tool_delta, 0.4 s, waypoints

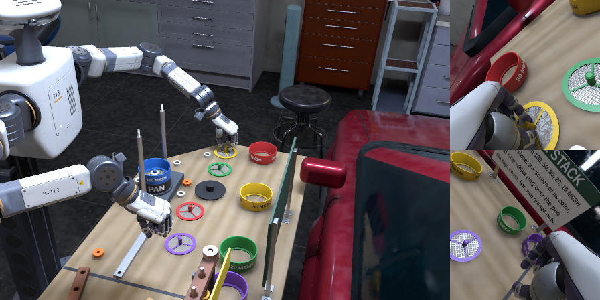R -151 764 831, 0 100 0, 100 0 7, 11, tips 15 28 125, 15 66 125, 6 43 74, -10 40 66, -21 39 60. L 29 897 1453, 0 100 0, -96 0 27, 2, tips 15 -33 124, 16 -55 125, 6 -44 74, -10 -40 66, -21 -39 59. Base. Camera 917, 1 53 85, 100 -3 0

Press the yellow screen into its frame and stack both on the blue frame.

R500500500t500500500i501500500m500500500r500500500l500500500 L523484475500501494498t501489497i502510497m500500495r500500495l501500497
